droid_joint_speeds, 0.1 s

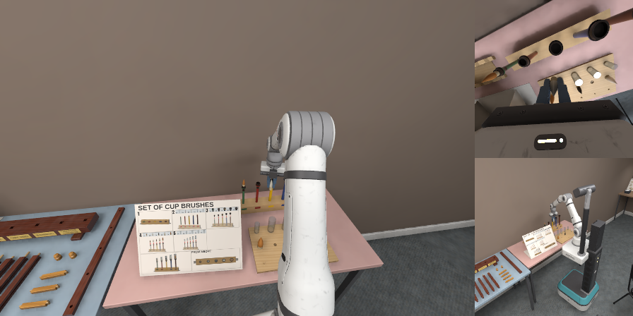R joints 17 34 94 0 53 5, 605 -165 228, -1 0 -100, -38 -93 0, 14. Torso joints 549. Base. Camera 10 131 819, 81 -18 -56, -22 -98 0

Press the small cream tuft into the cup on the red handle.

[-0.23, 0.22, -0.55, 0.00, 0.33, 0.23, 1.00, 0.000, 0.000, 0.000, 0.00]
